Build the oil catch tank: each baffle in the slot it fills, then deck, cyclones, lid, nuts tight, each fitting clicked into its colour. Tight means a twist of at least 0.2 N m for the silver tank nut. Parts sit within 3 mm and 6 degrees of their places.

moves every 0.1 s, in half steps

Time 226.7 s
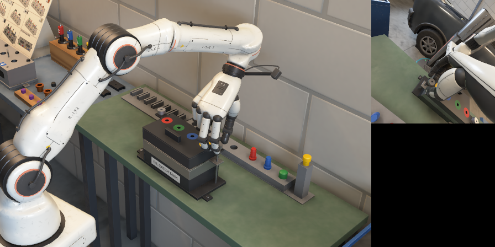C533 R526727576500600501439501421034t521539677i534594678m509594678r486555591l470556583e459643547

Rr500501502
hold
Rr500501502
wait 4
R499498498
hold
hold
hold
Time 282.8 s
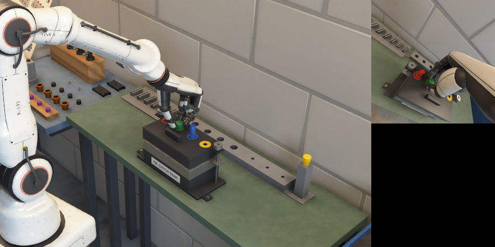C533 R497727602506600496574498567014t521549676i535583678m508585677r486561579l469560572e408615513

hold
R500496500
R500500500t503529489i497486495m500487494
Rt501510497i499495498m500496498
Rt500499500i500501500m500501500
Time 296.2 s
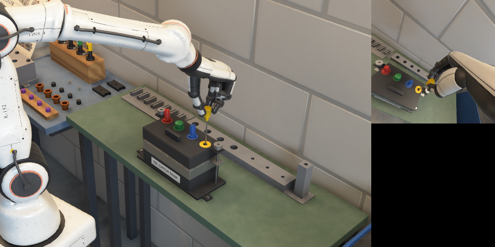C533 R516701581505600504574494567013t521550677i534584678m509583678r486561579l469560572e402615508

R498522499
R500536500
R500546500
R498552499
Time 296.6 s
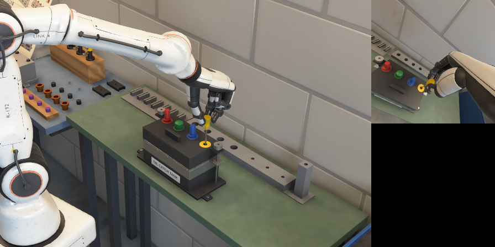C533 R516710581504600503574494567013t521550677i534584678m509583678r486561579l469560572e404615509

R499550498t501529489i497485494m499485493
R499550498t502533487i497483494m499483492
R499550498
R498544499
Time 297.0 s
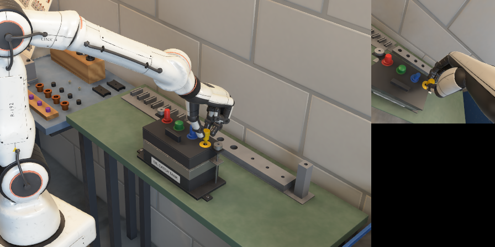C533 R516721581504600503574494567012t521550677i534583678m509583678r486561579l469560572e408615511

R498536499
R500526500t502534486i496483493
R501522498
R499526498t502536485i497482493m499482491
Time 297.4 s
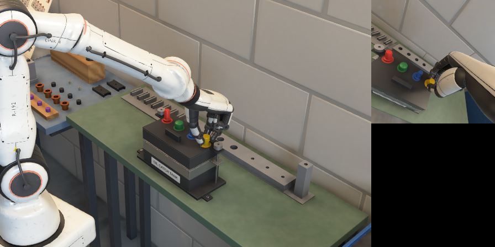C533 R516725581505600504574493567012t521550677i533583677m509583678r486561579l469560572e411615512

R498530499t505540483m499481490
R500530500m499481491
hold
hold
R500520500
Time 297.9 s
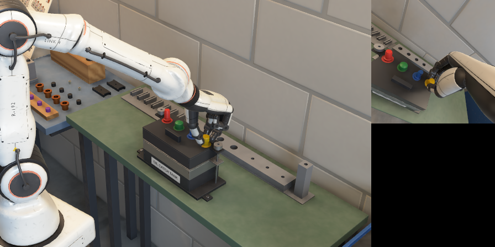C533 R516725581505600504574493567012t522550676i535582677m509582677r486561579l469560572e411615512

R500510500
R500502500
R500496500
R500494500
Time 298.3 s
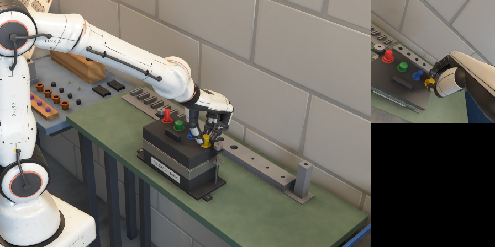C533 R516725581505600504574494567012t522550677i535583678m509583678r486561579l469560572e410615512

Rt504537485i496484494m498482491
hold
Rt504539484m499481491
hold
R500498500
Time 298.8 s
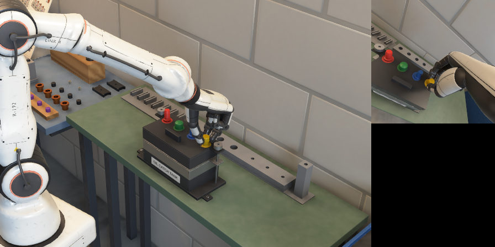C533 R516725581505600504574494567012t522550677i535583678m509582678r486561579l469560572e410615512

R500502500t503529489i497487495m499487494
Rt501510497i499496499m499495498
Rt500499500i500501500m500501500
Rt500499500i500501500
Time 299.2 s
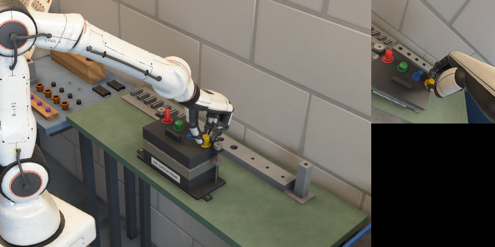C533 R516725581505600504574494567014t522548677i535584678m508583678r486561579l469560572e410615512

Rt500499500i500502500m500502500
Rt500499500i500502500m500503500
Rt500495500i500506500m500506500r500499502l500499502
Rt500489499i499511500m500512500
Rt500491499i499508500m500509500r500497508l501497507
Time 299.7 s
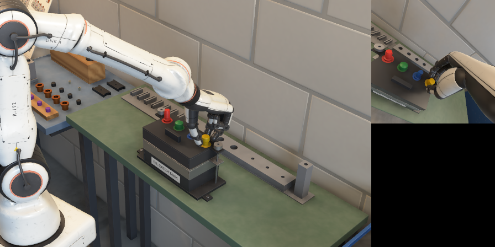C533 R516725581505600504574494567023t522544677i535589678m508588678r486561580l468559573e411615512

Rt500496500i499503500m501504500r500498505l502496506
Rr500496506l501498507
Rr500499507l501499505
Rl500501504
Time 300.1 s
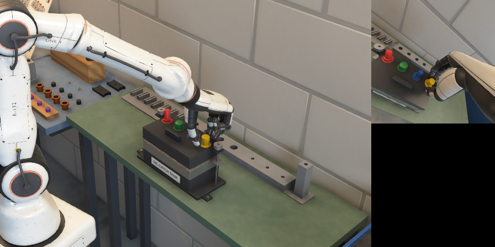C533 R516725581505600504574494567036t522538677i534595678m509595678r486556588l469555581e411615512

Rr500501504l501500503
hold
hold
R498488499
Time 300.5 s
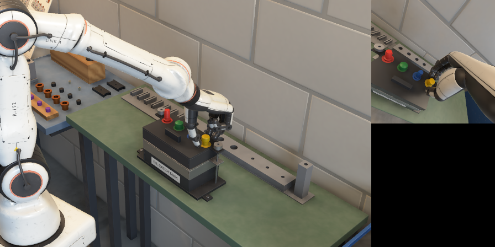C533 R516725581505600504574494567036t522538677i534595678m509595678r486557593l470555585e411615512

R498474499t500497500i500503500m500503500
R500456500t500492500i500508500m500509500
R500440500t500487500i500513500m500514500
R499426498t500484500i500516500m500516500
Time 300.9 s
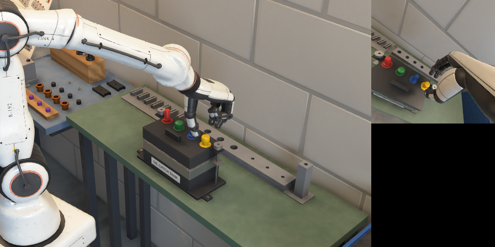C533 R516715581505600504574494567057t522528677i534605678m509606678r486557593l470555585e407615510

R498424493t500483500i500517500m500516500
R493432481t500486500i500514500m500513500
R485444466
R475454446
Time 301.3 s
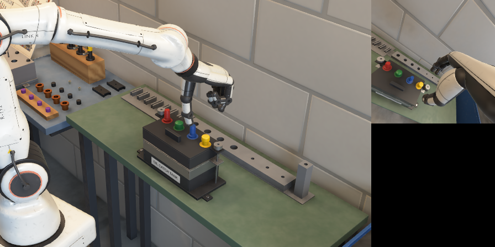C533 R514701576505600504574493567089t522512677i534622678m509622678r486557593l470555585e399615507

R469460430
R468468426
R470472432
R479480454
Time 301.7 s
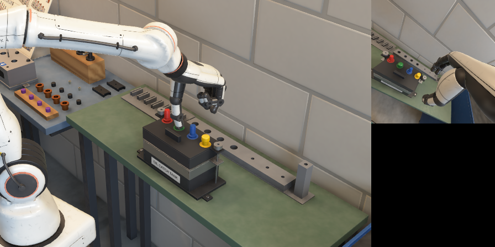C533 R507694561506600505574492567090t522511677i534622678m509622678r486557593l470555585e386617504

R488488471
R496498486
R499500496
hold
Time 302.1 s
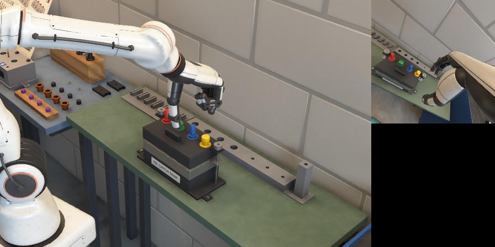C533 R506693558505600504574494567090t522511677i534622678m509622678r486557593l470555585e383618504

hold
hold
hold
hold
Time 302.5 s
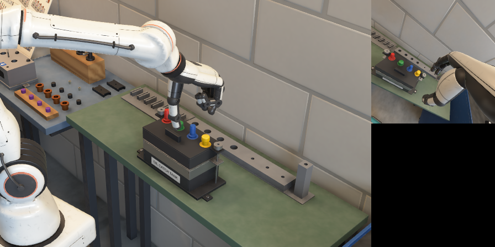C533 R506693558505600504574494567090t522511677i534622678m509622678r486557593l470555585e383618504

hold
hold
hold
hold
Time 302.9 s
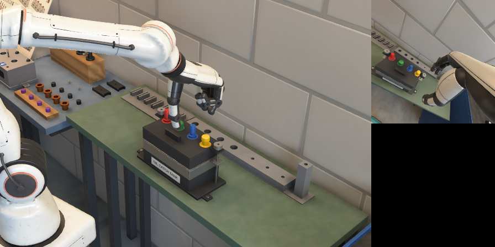C533 R506693558505600504574494567090t522511677i534622678m509622678r486557593l470555585e383618504

done
